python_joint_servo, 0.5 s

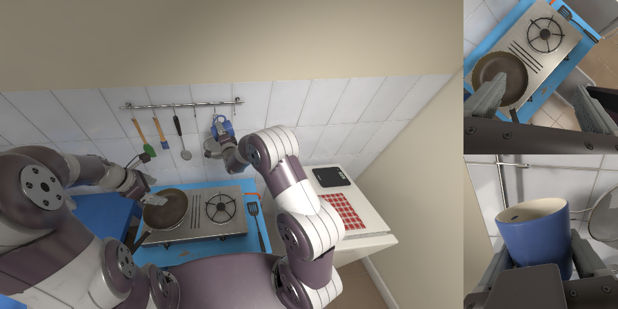R joints -20 25 23 102 11 -60 71, 630 -21 1342, 98 18 -2, 2 -23 -97, 76. L joints 26 6 -3 132 36 47 70, 365 232 1291, 25 -36 -90, -85 -53 -3, 94. Torso joints 921. Camera 23 -8 1799, 70 -8 -71, -11 -99 0
right.servo_j([-0.348, 0.435, 0.409, 1.786, 0.192, -1.048, 1.247])
right.gripper.move(0.076)
left.servo_j([0.460, 0.099, -0.045, 2.299, 0.630, 0.819, 1.221])
left.gripper.move(0.094)
torso.move(0.921)

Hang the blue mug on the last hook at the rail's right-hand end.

right.servo_j([-0.131, 0.442, 0.416, 1.766, -0.052, -1.038, 1.366])
right.gripper.move(0.059)
left.servo_j([0.461, 0.098, -0.045, 2.300, 0.630, 0.818, 1.220])
